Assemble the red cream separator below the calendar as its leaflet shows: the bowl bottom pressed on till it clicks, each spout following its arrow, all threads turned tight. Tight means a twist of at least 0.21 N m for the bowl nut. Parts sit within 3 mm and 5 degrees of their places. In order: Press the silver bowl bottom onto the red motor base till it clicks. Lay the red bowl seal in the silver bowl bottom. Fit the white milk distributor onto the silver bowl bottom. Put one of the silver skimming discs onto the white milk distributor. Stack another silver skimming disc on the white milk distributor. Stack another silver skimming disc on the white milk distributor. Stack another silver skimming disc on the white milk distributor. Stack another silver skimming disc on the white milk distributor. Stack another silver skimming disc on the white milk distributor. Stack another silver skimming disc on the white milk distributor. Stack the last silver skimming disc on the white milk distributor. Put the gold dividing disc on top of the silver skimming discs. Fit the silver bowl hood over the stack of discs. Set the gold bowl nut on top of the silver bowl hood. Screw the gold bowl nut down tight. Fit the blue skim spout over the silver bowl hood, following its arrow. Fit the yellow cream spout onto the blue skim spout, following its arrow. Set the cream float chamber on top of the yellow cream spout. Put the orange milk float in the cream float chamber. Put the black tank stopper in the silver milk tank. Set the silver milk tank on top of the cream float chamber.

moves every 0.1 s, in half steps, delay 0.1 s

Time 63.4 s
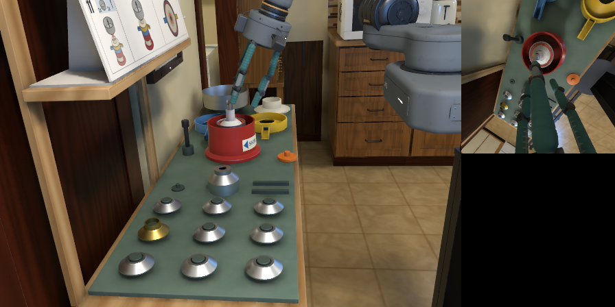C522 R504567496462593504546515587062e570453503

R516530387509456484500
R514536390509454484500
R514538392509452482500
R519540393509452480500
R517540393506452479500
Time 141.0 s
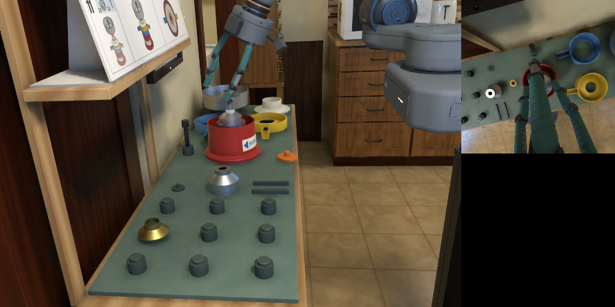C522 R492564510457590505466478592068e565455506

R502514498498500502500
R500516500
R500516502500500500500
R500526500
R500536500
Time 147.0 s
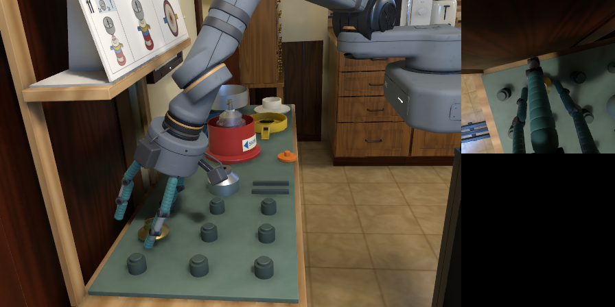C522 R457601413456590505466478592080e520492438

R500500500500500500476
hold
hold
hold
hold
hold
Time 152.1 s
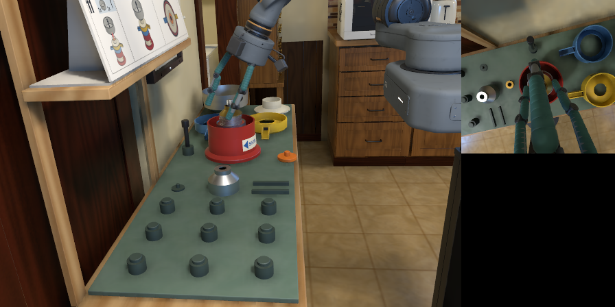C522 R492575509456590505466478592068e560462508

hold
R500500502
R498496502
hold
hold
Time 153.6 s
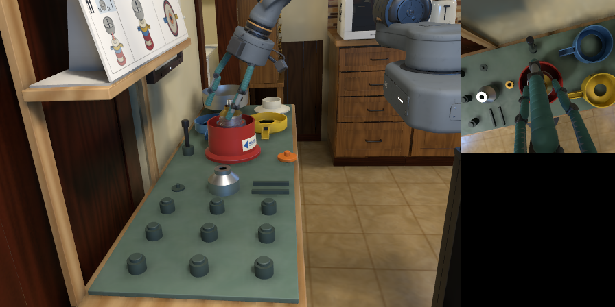C522 R492576509456590505466479592068e560462508

R500500500500500500512
hold
hold
hold
hold
R498494502
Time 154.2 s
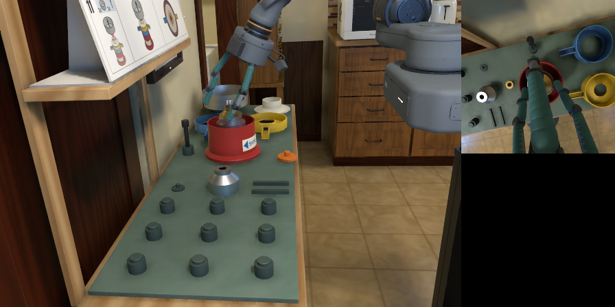C522 R492576509456590505466479592080e560462508

R500486502
R500476500
R500470500502500498500
R500472498
R497484496
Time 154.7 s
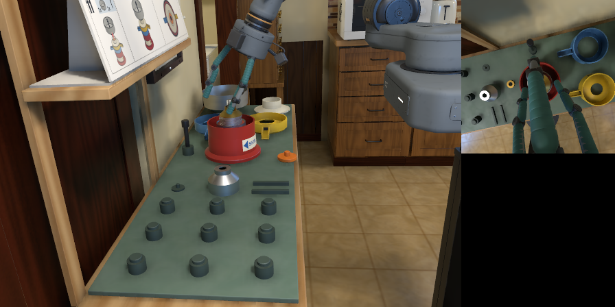C522 R492571510456590505466479592080e560457507

R500492500500502500500
hold
hold
R498488498500502500480
R498476490
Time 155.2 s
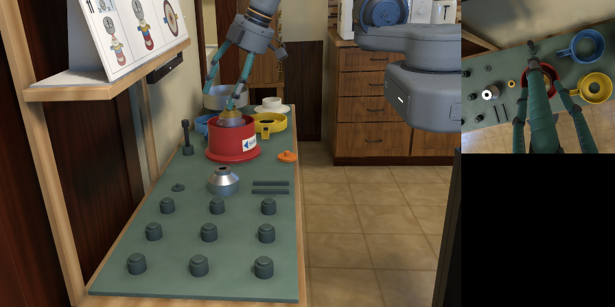C522 R492569510456590505467479592080e560454504

R500470467500500498500
R500472443499498494500
R495486420499498492500
R492502404499500492500
R493514398498500490500
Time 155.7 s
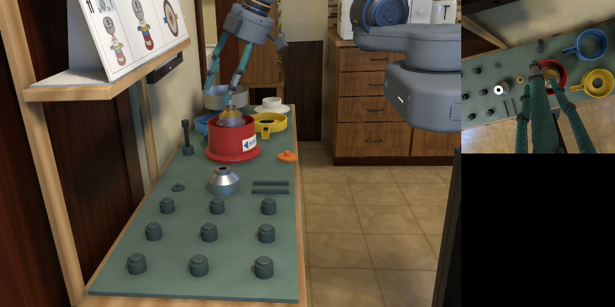C522 R492562499459591505466480592060e563453500

R495522399498500490500
R496530403498500490500
R495538405498500490500
R493548410498498490500
R493554418499498492500
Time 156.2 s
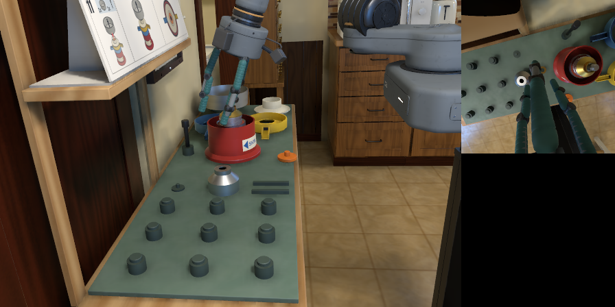C522 R491569472467594505465483592060e551455484

R495554440499500494500
R497550462
R497540482
R497530496
R498518500
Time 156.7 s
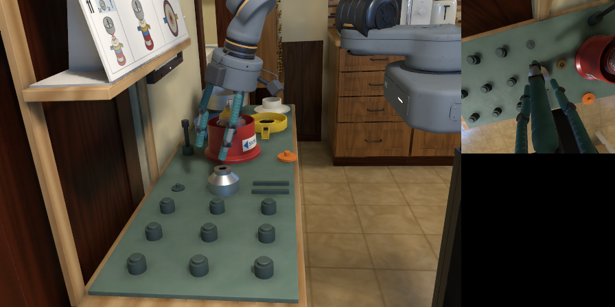C522 R489582458472596505464485592060e539462471

R500512500
R500506500
hold
hold
R500512500
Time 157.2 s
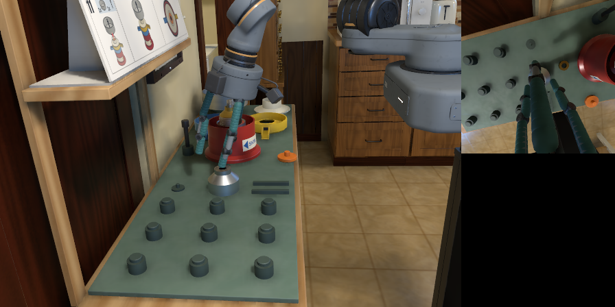C522 R489586458471596504464485592060e537465471

R500524500
R498526500
R498524500
R500520500
R500514500
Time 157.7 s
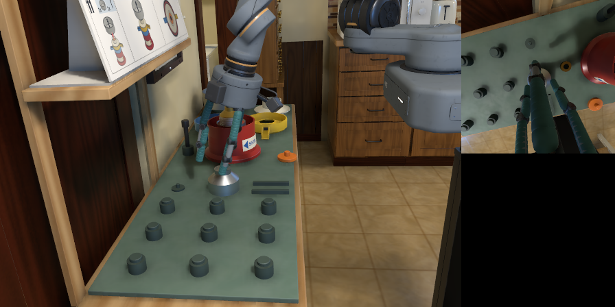C522 R489591458472596504464485592060e535469471

hold
hold
R500500500
hold
R500500500500500498475
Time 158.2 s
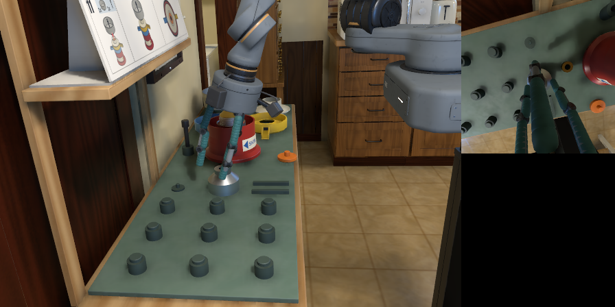C522 R489593458471596504464485592060e535470471

hold
R498500500500500500500
hold
hold
hold
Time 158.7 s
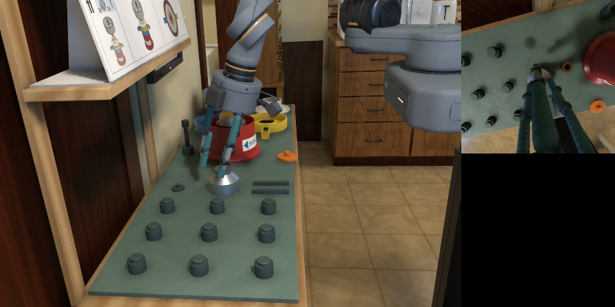C522 R489593458472596504464486592045e534470471

R500500498
hold
R500498500
R500486500
R501468504
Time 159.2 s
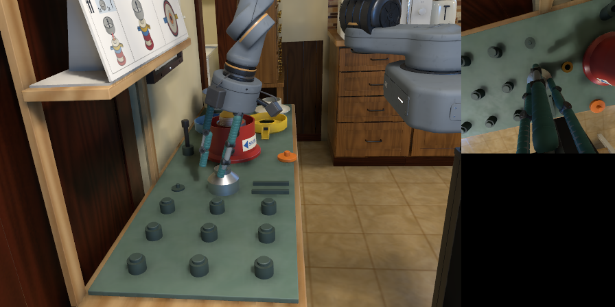C522 R488592458472596504464486592044e534470471

R503448518
R504432534
R504426556
R508424574
R507428584
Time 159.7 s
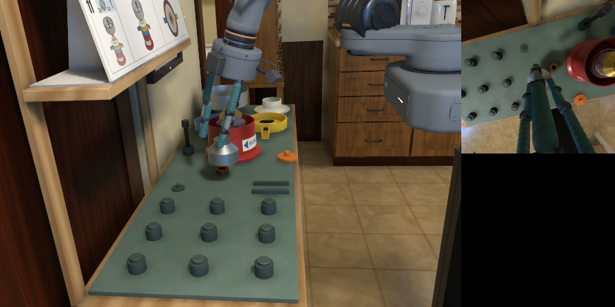C522 R489576467472596503464486592044e541459477

R509432590
R509434594
R510438596
R508442598
R508446596
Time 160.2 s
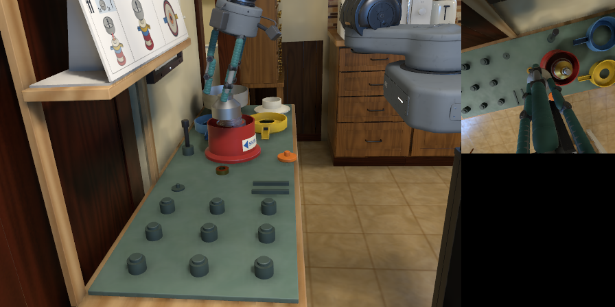C522 R492558491472596503464486592044e559453493

R508454588
R508466574502500502500
R504492546
R502514520
R499520504
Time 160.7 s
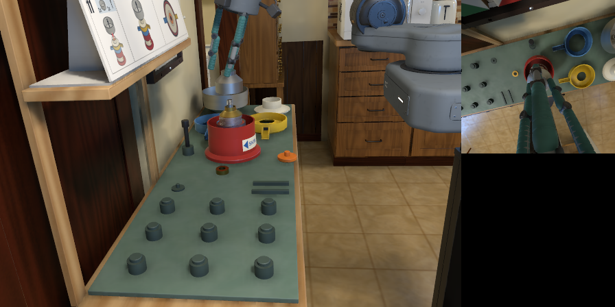C522 R493550509472596503464486592044e567452503

R498514500
R500506500
hold
hold
R500500498
R500502498
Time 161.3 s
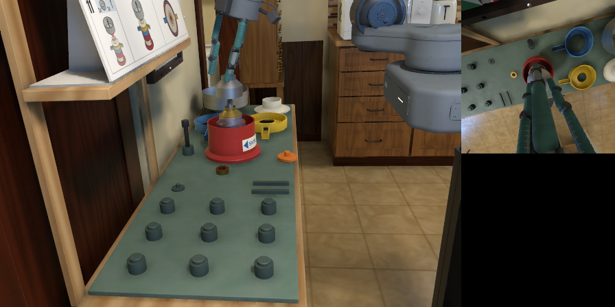C522 R493553510472596504464486592044e565452503

R500508498500500498500
R500514498498500498500
R498514498
R500512500
R502524500
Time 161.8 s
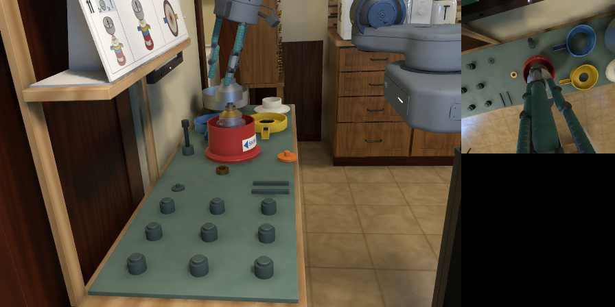C522 R493555509472596503464487592044e563453503

R502540500
R500546500
R498542500
R500536500
R502528500
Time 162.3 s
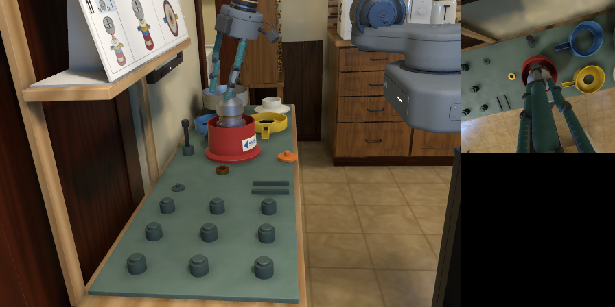C522 R493565509472596503464487592044e558455504

R500520500
R500516500
R500510500
R500506500
hold
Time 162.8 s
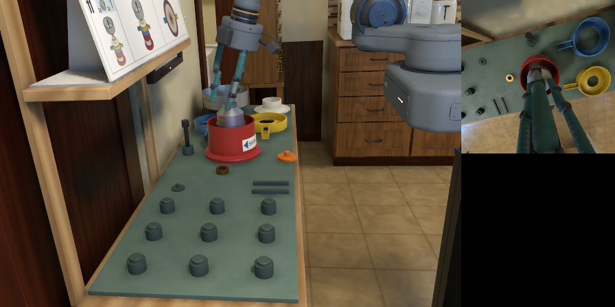C522 R493571509472596503464487592044e554456504

hold
R500500500
hold
R500500500500500500515
hold
hold
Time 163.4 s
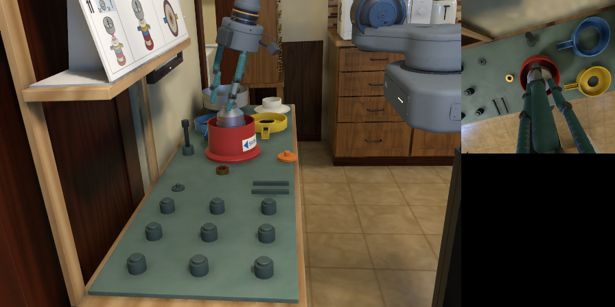C522 R493571509472596503464487592048e553456504

hold
R500498500
R500486500
R500470498
R500460490
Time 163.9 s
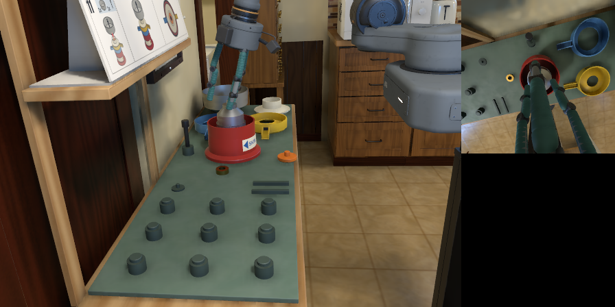C522 R493569509472596503464487592059e554456504

R499460474
R495476438500500498500
R489502406
R485534399501500496500
R487560409e438518449
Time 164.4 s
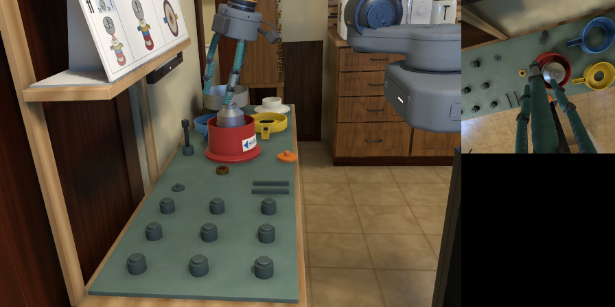C522 R492564494473596503464487592059e557453497

R488584433500498498500e423530457
R490596455500498498500e415540461
R493592473498500498500e424548473
R495582485498500498500
R497560494
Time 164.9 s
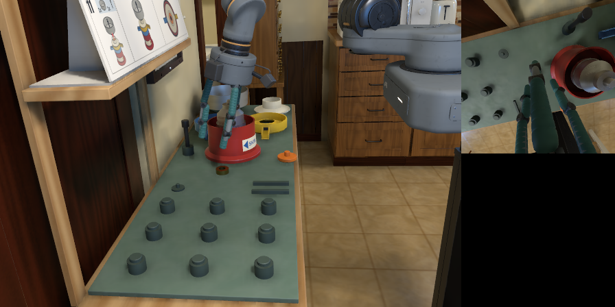C522 R489587480476597504463487592059e537462486

R500540500
R500526502
R500516500
R498508500
hold
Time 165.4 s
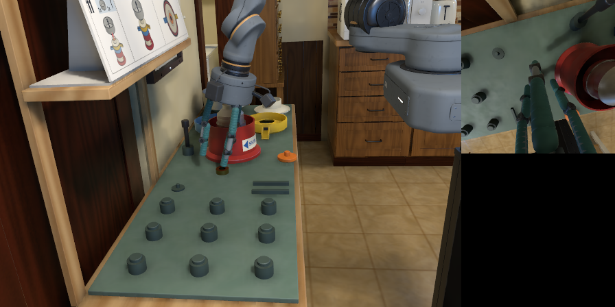C522 R488595480476597503463488592059e532471486

hold
hold
hold
R498510500500500500494
R496520499
R496524501
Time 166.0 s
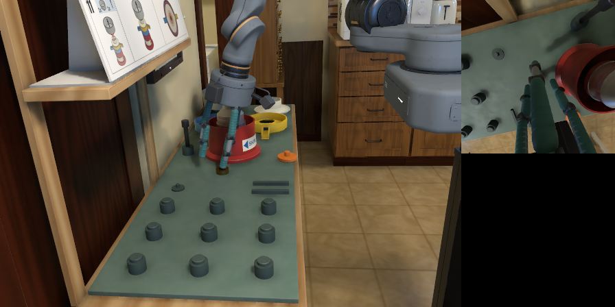C522 R488597480476597503463488592056e532472486

R498522500
R500518500
R500512500
R498506500
hold
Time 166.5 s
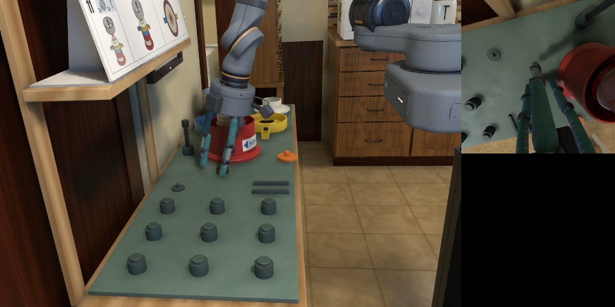C522 R488602480476597503463488592053e530477486

hold
hold
R500500500500500500475
hold
hold
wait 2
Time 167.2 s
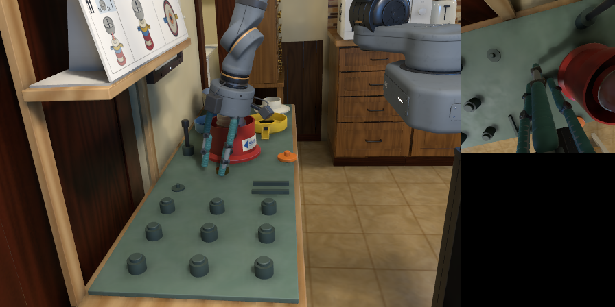C522 R487602480476597503463488592041e530477486

hold
hold
hold
R500492500
R500478500
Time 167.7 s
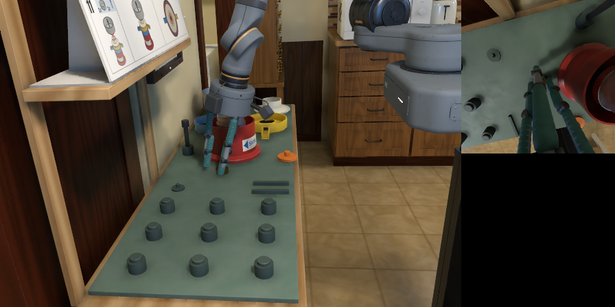C522 R487602480476597503463488592036e530477486

R500456502
R501432506
R502418512
R504412520
R507408529
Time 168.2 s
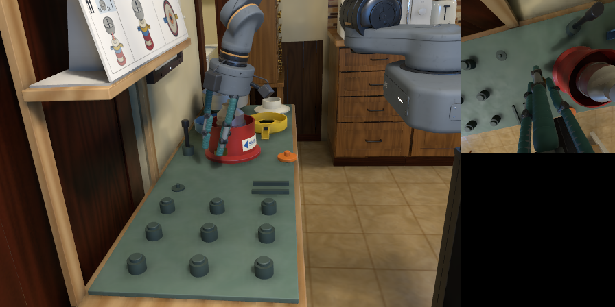C522 R487588482475597502463488592036e533464486

R512406544
R515410560
R514422575
R516438585
R518460584
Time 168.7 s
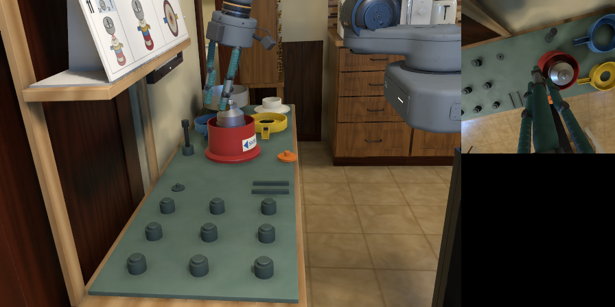C522 R490564494476597503463488592036e553454495

R515482570
R508506541
R501520516
R499520504
R500514500
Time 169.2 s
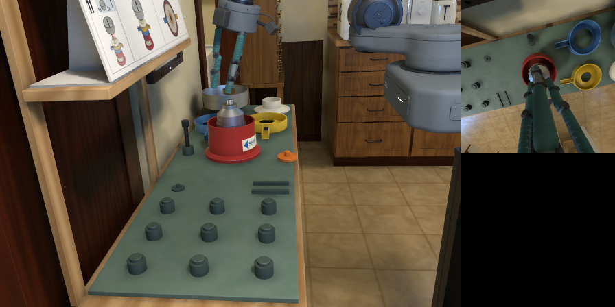C522 R493561509476597502463489592036e558454502

R502506500
hold
hold
R500504500502500500500
R500508500502500498500
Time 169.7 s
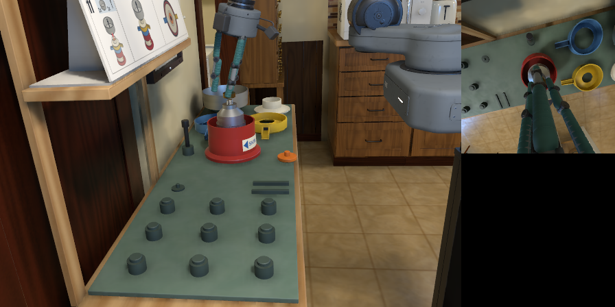C522 R493563509476597503463488592036e557454502

R500512500
R500512500
R500510500
R500506500
R500504498
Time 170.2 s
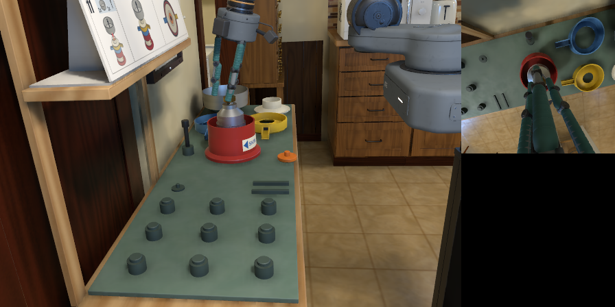C522 R493566509477597504463488592036e555455502

hold
hold
R500500500
hold
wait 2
R500500500500500500517
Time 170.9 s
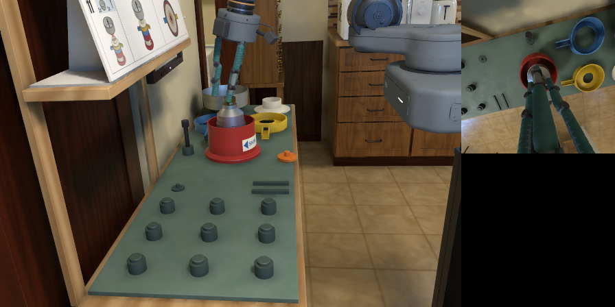C522 R493566509477597504463488592036e555455502

hold
hold
hold
R500500500
hold
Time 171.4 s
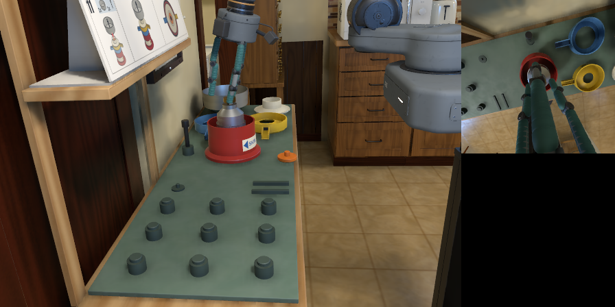C522 R493566509477597504463488592053e555455502

R500498500
R500494498
R500488498
R500482500
R500482500502490498500
R502488500503464493500
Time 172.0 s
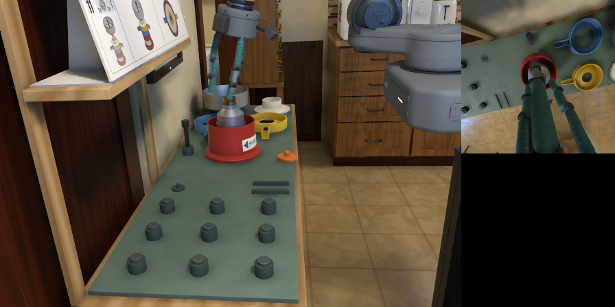C522 R493563509477597503462488592053e556454502

R504494499506442489500
R504498499506434487500
R506498499506434487500
R506496499506434487500
R506496499506434487500
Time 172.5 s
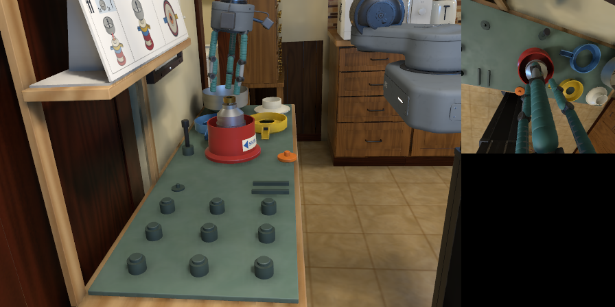C522 R495561509487599498419491558053e554456504

R504498499506434487500
R504498499506434487500
R504498499506436489500
R504502499504450491500
R504508499503474495500
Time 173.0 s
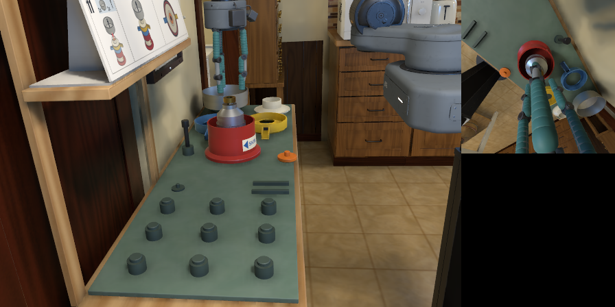C522 R496561509500600499400500502053e549458505

R500508500
hold
hold
R501514504500500500488
R499528504
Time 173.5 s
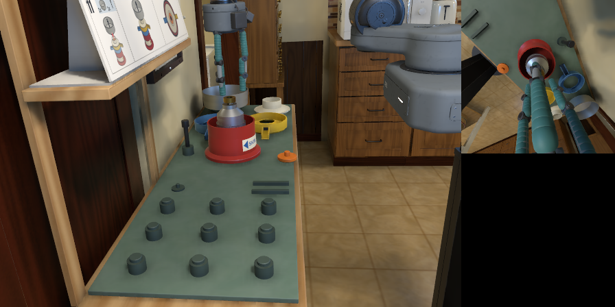C522 R496562508501600500400501495053e547459504

R498530502
R500522500
hold
hold
hold
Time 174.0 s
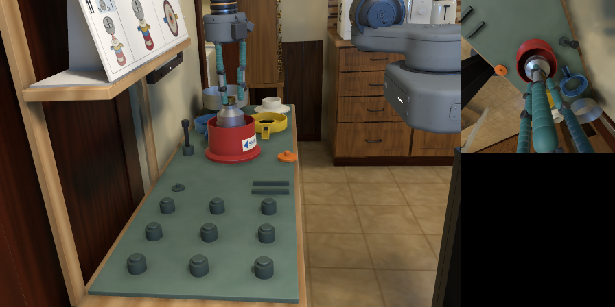C522 R496568509501600500400501495041e544461505

hold
R500502500500500500486
hold
R500500500
hold
hold
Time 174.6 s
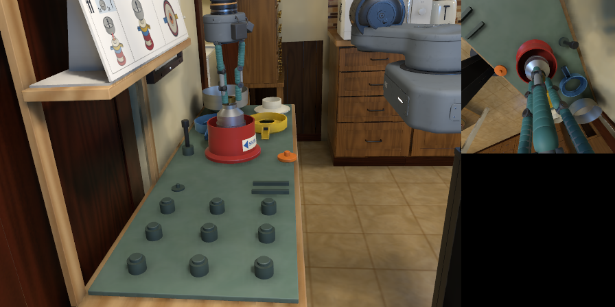C522 R496568509501600500400501495030e544461505

hold
R502500502502508500500
R502500502502544500500
R502500502500584500500
R502500502500604500500
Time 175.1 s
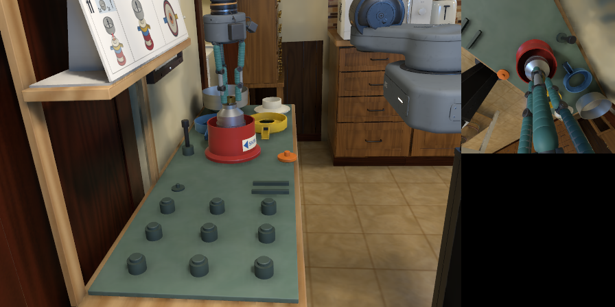C522 R496568509501600501401501517030e544461504

R502500502500608500500
R502500502500610500500
R502500502500610500500
R502500502500608500500
R502500502500608500500
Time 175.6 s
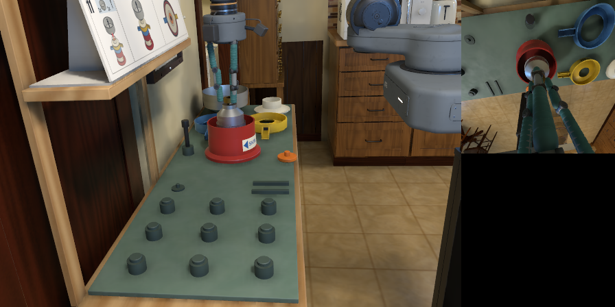C522 R496568509501600500461500592030e543460503

R502500502502608500500
R502500500502610500500
R502500500500608500500
R502500500500608500500e500500498
R500500500502608502500
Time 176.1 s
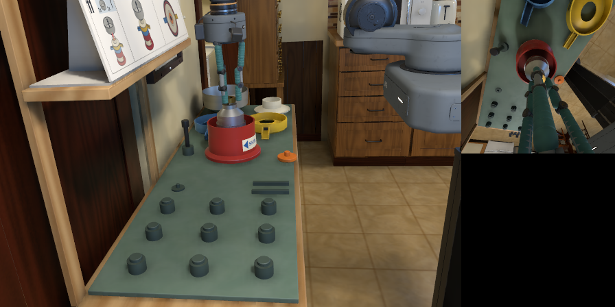C522 R496568509501600500557499582030e542459501

R500500500502608502500
R500500500500608500500
R500500502500606500500
R500500502500606502500
R500500502502608502500
